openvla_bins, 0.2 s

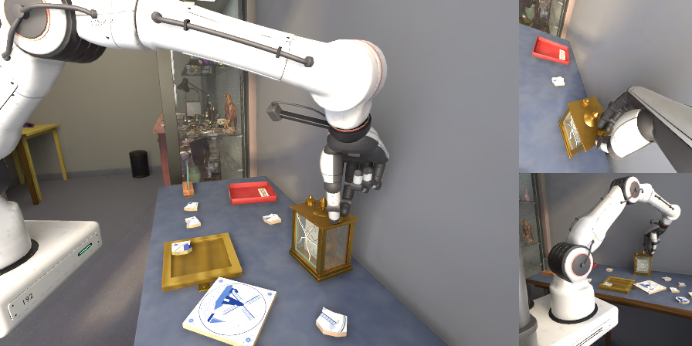R 162 75 561, 0 95 30, 48 -26 84, 16, tips 21 46 177, 33 82 178, 9 85 179, -14 59 83, -31 58 76. Base. Camera 398, -1 -96 -30

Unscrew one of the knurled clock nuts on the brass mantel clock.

127 128 128 127 168 142 38 128 126 128 128 129 128 128 129 128 128 128 128 128 128 128 128 128 128
